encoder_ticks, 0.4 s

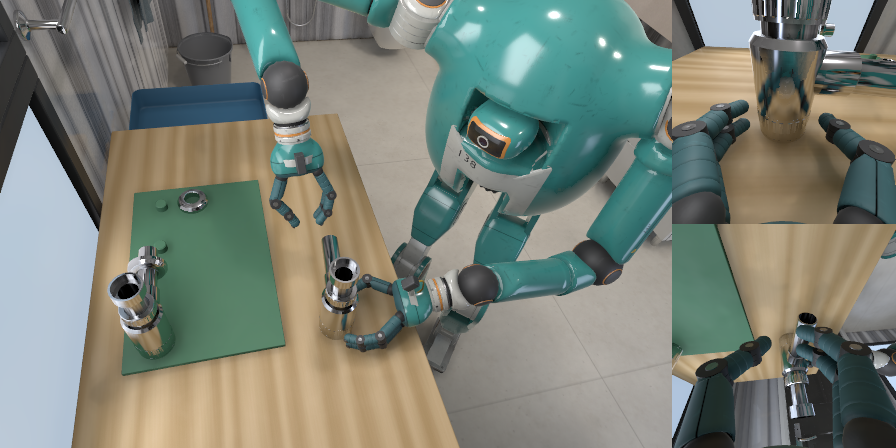R joints 89 96 -80 130 -87 48 96, 423 -233 891, 21 36 -91, -75 66 8, 27, tips 0 -23 145, 12 21 146, -12 21 146. L joints 26 9 -30 104 -154 31 -106, 496 -84 791, 65 -71 -26, -74 -68 0, 78, tips 0 48 145, 12 -46 146, -12 -47 147. Torso joints 433. Base. Camera 853 57 1508, -56 -30 -77, -55 83 7
3062,3135,1142,3522,1058,2592,3143,27,0,-23,145,12,21,146,-12,21,146,2347,2149,1712,3227,293,2398,844,78,0,48,145,12,-46,146,-12,-47,147,433,0,0,2048

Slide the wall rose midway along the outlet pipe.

3024,3224,1156,3413,1186,2672,2687,14,0,-14,143,12,14,144,-12,14,144,2314,2171,1720,3301,293,2434,854,78,0,49,145,12,-46,146,-12,-47,147,433,0,0,2048
